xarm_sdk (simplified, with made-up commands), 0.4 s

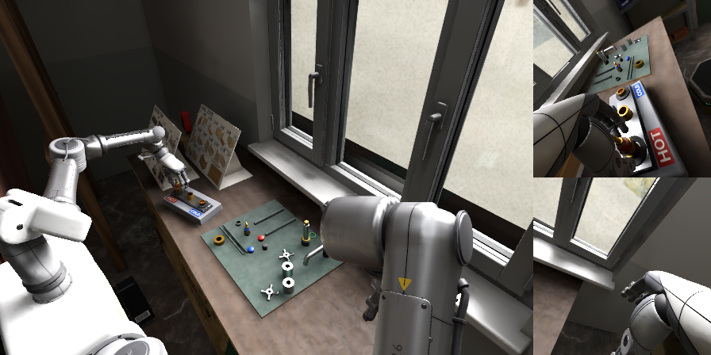R 454 -480 1225, 0 1 -100, 88 -48 0, 104, tips 9 -10 133, 25 112 135, 7 113 135, -11 113 131. L 583 561 868, -1 1 -100, -35 94 1, 37, tips 14 -24 134, 26 -78 135, 7 -76 135, -11 -45 66. Base. Camera 101 -566 1690, 55 61 -57, 72 -70 -5
right.set_servo_cartesian([454.0, -479.7, 1224.5, -179.9, -0.4, 61.6])
right.set_gripper_position(850)
right.move_thumb(8.8, -10.0, 133.1)
right.move_index(24.9, 112.2, 134.9)
right.move_middle(6.5, 112.7, 135.3)
right.move_ring(-11.4, 113.1, 131.3)
left.set_servo_cartesian([583.3, 561.3, 867.7, 179.2, -0.2, -159.8])
left.set_gripper_position(306)
left.move_thumb(14.2, -23.6, 133.9)
left.move_index(25.5, -78.1, 135.2)
left.move_middle(6.9, -76.3, 135.4)
left.move_ring(-10.7, -44.8, 66.5)
base.move(0.0, 0.0, 0.0)

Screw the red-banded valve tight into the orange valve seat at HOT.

right.set_servo_cartesian([454.4, -480.1, 1224.2, -179.9, -0.4, 61.6])
left.set_servo_cartesian([582.8, 562.6, 867.3, 179.7, 0.2, -119.0])
left.set_gripper_position(292)
left.move_thumb(13.8, -24.6, 134.2)
left.move_index(25.3, -77.2, 135.2)
left.move_middle(6.9, -76.4, 135.0)
left.move_ring(-10.7, -43.8, 70.3)
